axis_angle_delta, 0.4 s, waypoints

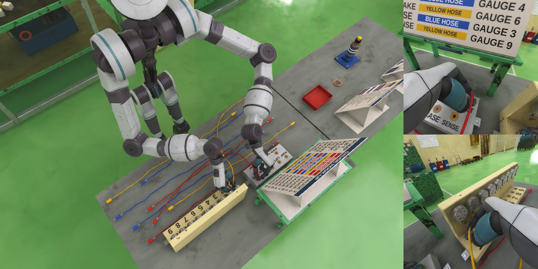R 723 -36 91, 49 36 -80, 50 -86 -8, 0, tips 26 47 153, 28 64 152, 9 56 79. L 762 116 88, 27 -53 -81, -84 -53 6, 0, tips 23 -47 152, 26 -66 154, 9 -56 79. Base. Camera 1021 -467 1580, -38 30 -88, 62 79 0

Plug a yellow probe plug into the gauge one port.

right position: -1.7 -1.0 1.2; rotation: -0.29 0.95 0.09 1.4; gripper: 1.6; thumb: -0.6 -1.6 0.1; index: -0.5 2.0 0.3; middle: 0.0 -0.1 1.2
left position: -1.1 2.0 1.6; rotation: 0.53 0.84 0.11 0.9; gripper: 1.5; thumb: -0.2 1.5 0.1; index: -0.3 -1.8 0.1; middle: 0.0 0.2 1.3
base: 0.0 0.0 0.0
